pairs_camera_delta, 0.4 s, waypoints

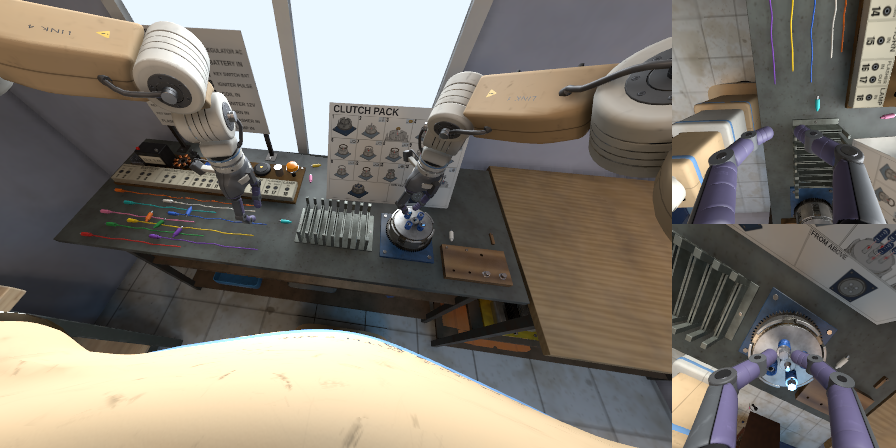R 206 -43 616, 0 53 85, 93 -31 20, 15, tips 0 -16 146, 0 16 147. L -196 -33 537, 0 54 84, 14 -84 53, 23, tips 0 20 146, 0 -20 147. Base. Head 8 57. Camera 1427, 0 -54 -84

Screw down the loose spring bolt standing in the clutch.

R: position x=+0 y=+2 z=+4 rotation rx=-0.1 ry=-0.8 rz=-1.3 grip=-15 thumb thumb_x=+0 thumb_y=+6 thumb_z=+0 index index_x=+0 index_y=-6 index_z=+0 | L: rotation rx=+0.0 ry=-0.1 rz=+0.0 thumb thumb_x=+0 thumb_y=+0 thumb_z=+0 index index_x=+0 index_y=+0 index_z=+0 | base forward=+0 left=+0 turn_left=+0.0
